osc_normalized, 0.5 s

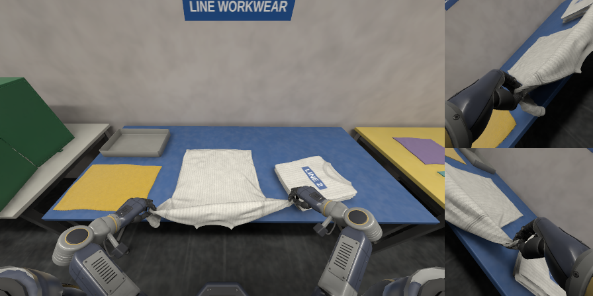R 432 -304 134, 29 13 -95, 87 39 31, 0, tips 11 53 119, 23 57 126, 3 61 126, -12 52 122, -28 54 109. L 382 292 134, 29 -13 -95, -86 39 -32, 0, tips 18 -53 119, 23 -62 127, 4 -56 125, -13 -50 122, -27 -53 109. Base. Head 0 42. Camera 116 0 728, 74 0 -67, 0 -100 0

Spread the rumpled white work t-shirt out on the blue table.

[-0.210, -0.002, -0.304, -0.080, 0.159, 0.007, 1.00, 0.000, 0.000, 0.000, 0.000, 0.000, 0.000, 0.000, 0.000, 0.000, 0.000, 0.000, 0.000, 0.000, 0.000, 0.000, -0.215, 0.002, -0.308, 0.066, 0.166, -0.011, 1.00, 0.000, 0.000, 0.000, 0.000, 0.000, 0.000, 0.000, 0.000, 0.000, 0.000, 0.000, 0.000, 0.000, 0.000, 0.000, 0.000, 0.000, 0.000, 0.000, 0.000]
